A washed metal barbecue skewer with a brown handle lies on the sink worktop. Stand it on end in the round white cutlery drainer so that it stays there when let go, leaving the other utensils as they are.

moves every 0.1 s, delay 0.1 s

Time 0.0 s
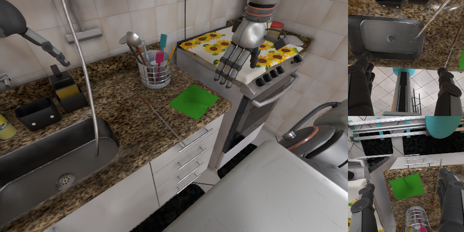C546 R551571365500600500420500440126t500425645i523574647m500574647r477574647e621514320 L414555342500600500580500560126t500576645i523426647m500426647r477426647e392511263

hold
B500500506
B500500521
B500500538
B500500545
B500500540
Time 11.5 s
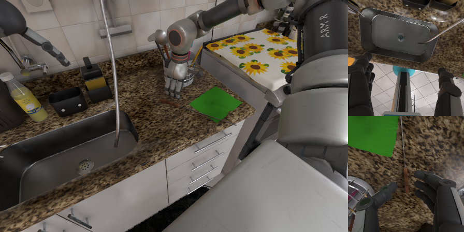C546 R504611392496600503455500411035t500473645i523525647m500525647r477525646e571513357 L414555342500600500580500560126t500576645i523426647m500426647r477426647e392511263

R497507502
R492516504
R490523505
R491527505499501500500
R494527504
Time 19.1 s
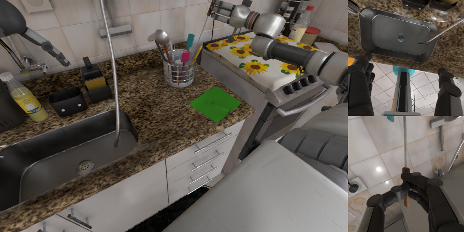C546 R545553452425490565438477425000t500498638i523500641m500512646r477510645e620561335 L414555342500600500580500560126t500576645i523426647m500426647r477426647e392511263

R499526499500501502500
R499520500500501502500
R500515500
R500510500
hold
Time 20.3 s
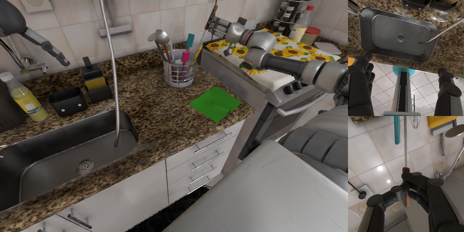C546 R544565452426487566438475425000t500497639i523502642m500512646r477510645e620565334 L414555342500600500580500560126t500576645i523426647m500426647r477426647e392511263

Rt500479505i500516503
Rt500489502m500506501
Rm500502500
Ri500502500
R504501498t500494500i500506500m500506500r500506500
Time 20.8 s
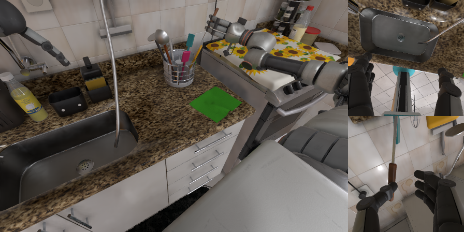C546 R544565452426487566438475425035t500473645i523525647m500525647r477526647e620565335 L414555342500600500580500560126t500576645i523426647m500426647r477426647e392511263

R509501494t500489500i500511500m500511500r500511500
R515499490t500484500i500516500m500516500r500516500
R521496486m500513500r500513500
R525492480
R528488476
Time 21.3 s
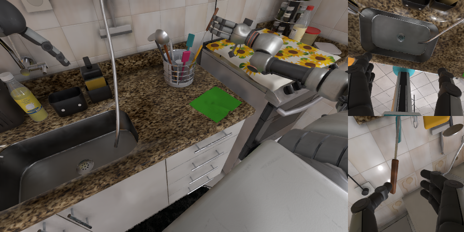C546 R551564448426487566438475426061t500460645i523539647m500539647r477539647e623570329 L414555342500600500580500560126t500576645i523426647m500426647r477426647e392511263

R528485476
R526484478
R521486483t500499500e509503481
R515489487e505506487
R508493493e502505493
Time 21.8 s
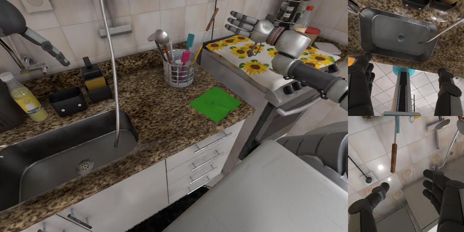C546 R565557436426487566438475426068t500456645i523542647m500542647r477543647e630573316 L414555342500600500580500560126t500576645i523426647m500426647r477426647e392511263

R503497498
hold
hold
hold
hold
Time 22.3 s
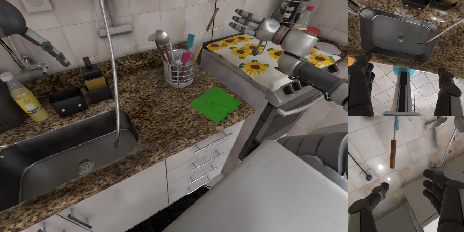C546 R567555434426487566438475425069t500456645i523542647m500542647r477543647e631574314 L414555342500600500580500560126t500576645i523426647m500426647r477426647e392511263

hold
hold
hold
hold
hold
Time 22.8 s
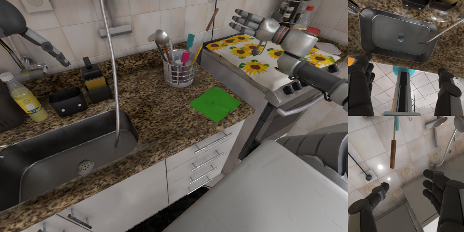C546 R567555434426487566438475425069t500456645i523542647m500542647r477543647e631575314 L414555342500600500580500560126t500576645i523426647m500426647r477426647e392511263

done
